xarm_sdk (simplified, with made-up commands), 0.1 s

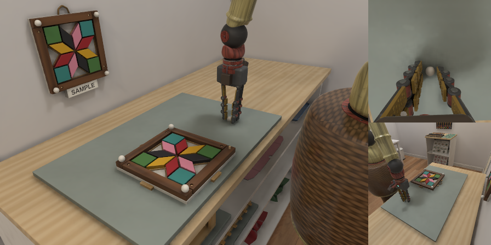R 479 -96 40, 1 0 -100, 100 7 1, 28. Base. Camera 17 668 477, 59 -66 -46, -76 -65 -4
arm.set_servo_cartesian([479.3, -96.1, 39.7, 179.7, -0.2, 94.1])
arm.set_gripper_position(179)
base.move(0.0, 0.0, 0.0)

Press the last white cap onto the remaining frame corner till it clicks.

arm.set_servo_cartesian([479.8, -96.5, 39.7, 179.7, -0.2, 94.1])
arm.set_gripper_position(0)
base.move(-0.1, -0.1, 0.0)
